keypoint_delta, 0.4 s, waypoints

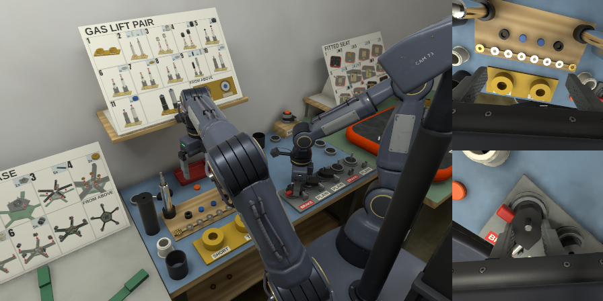R 222 707 776, -1 100 0, 21 0 98, 35. L -96 544 711, 0 100 0, 77 0 64, 110. Base. Camera 1507, -2 56 83, 100 4 0

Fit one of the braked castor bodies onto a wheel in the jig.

R500500500497500487502500512 L500500500500500500500500500 B500500500
